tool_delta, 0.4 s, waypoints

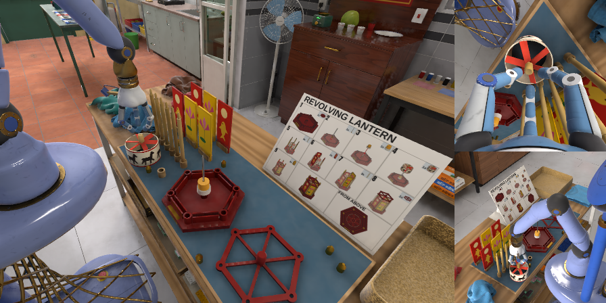R -291 453 704, 0 100 0, 65 0 76, 31, tips 0 -24 147, 20 12 146, -20 12 147. Base. Camera 1396, 2 62 79, 100 -4 0

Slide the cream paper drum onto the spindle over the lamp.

R497499536500500500495t500504500i498498500m502498500 B500501500
